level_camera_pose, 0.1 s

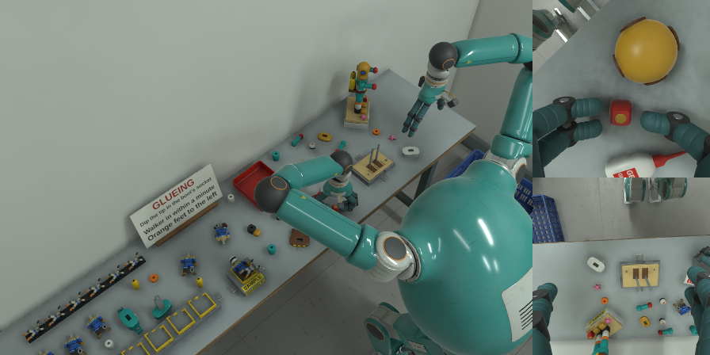R 432 1182 1106, 0 100 0, -76 0 -65, 126, tips 0 -75 146, 12 74 147, -12 74 147. L 178 1463 980, 0 100 -1, -100 0 1, 33, tips 0 26 129, 12 -24 131, -12 -24 131. Base. Camera 1475, -3 80 60, 100 3 0
R608795527500600500424500435126t500500500i500500500m500500500 L544866495500600499400500501033t500500500i500500500m500500500 B500500500

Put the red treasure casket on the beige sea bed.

L544869495500600500400500501034i500500501m500500501
